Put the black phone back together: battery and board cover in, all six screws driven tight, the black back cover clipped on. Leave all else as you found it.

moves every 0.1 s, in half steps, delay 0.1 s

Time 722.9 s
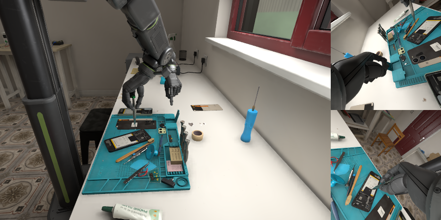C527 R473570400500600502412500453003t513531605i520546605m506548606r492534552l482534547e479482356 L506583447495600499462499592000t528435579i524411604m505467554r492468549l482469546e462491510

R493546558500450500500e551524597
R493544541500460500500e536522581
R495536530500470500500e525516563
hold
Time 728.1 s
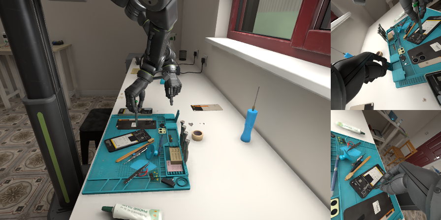C527 R473579409498600499428498431003t513531605i520546605m506548606r492534552l482534547e493481381 L506583447495600499462499592000t528435579i524411604m505467554r492468549l482469546e462491510

hold
hold
hold
hold
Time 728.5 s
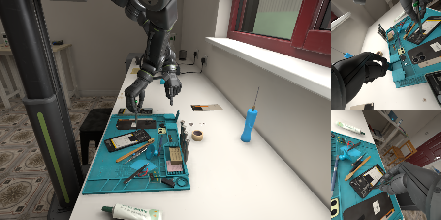C527 R473579409498600499428498431003t513531605i520546605m506548606r492534552l482534547e493481381 L506583447495600499462499592000t528435579i524411604m505467554r492468549l482469546e462491510

R498500502
hold
hold
R497498504
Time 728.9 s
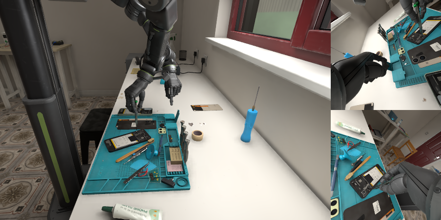C527 R473580409498600499428498431003t513531605i520546605m506548606r492534552l482534547e493481381 L506583447495600499462499592000t528435579i524411604m505467554r492468549l482469546e462491510

hold
R498498502
hold
hold
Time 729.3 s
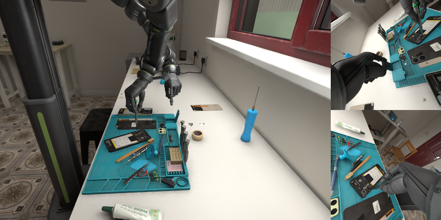C527 R473579410498600499428498431003t513531605i520546605m506548606r492534552l482534547e493481381 L506583447495600499462499592000t528435579i524411604m505467554r492468549l482469546e462491510

hold
R498498500500500498500
hold
hold
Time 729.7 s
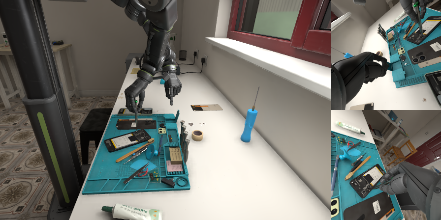C527 R473579409499600499428498431003t513531605i520546605m506548606r492534552l482534547e493481381 L506583447495600499462499592000t528435579i524411604m505467554r492468549l482469546e462491510

hold
hold
hold
hold
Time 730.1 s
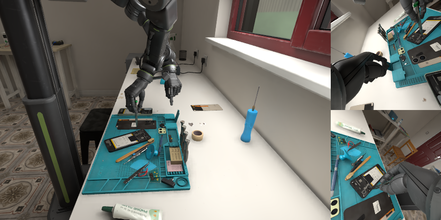C527 R473579409499600499428498431003t513531605i520546605m506548606r492534552l482534547e493481381 L506583447495600499462499592000t528435579i524411604m505467554r492468549l482469546e462491510

hold
hold
hold
hold
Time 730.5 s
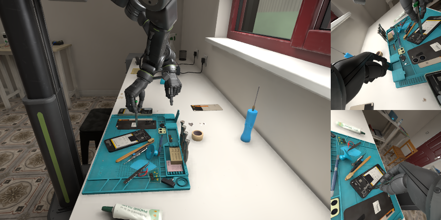C527 R473579409499600499428498431003t513531605i520546605m506548606r492534552l482534547e493481381 L506583447495600499462499592000t528435579i524411604m505467554r492468549l482469546e462491510

hold
hold
hold
hold
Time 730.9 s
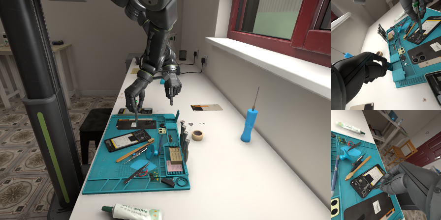C527 R473579409499600499428498431003t513531605i520546605m506548606r492534552l482534547e493481381 L506583447495600499462499592000t528435579i524411604m505467554r492468549l482469546e462491510

hold
hold
hold
hold
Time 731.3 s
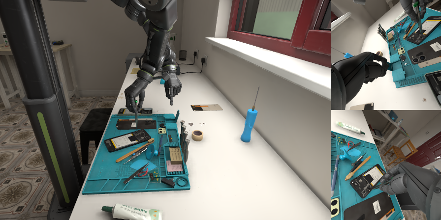C527 R473579409499600499428498431003t513531605i520546605m506548606r492534552l482534547e493481381 L506583447495600499462499592000t528435579i524411604m505467554r492468549l482469546e462491510

R498498502502500498500
hold
hold
hold
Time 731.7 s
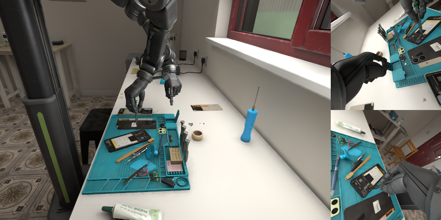C527 R473579410499600500428500431003t513531605i520546605m506548606r492534552l482534547e493481380 L506583447495600499462499592000t528435579i524411604m505467554r492468549l482469546e462491510

hold
hold
hold
hold
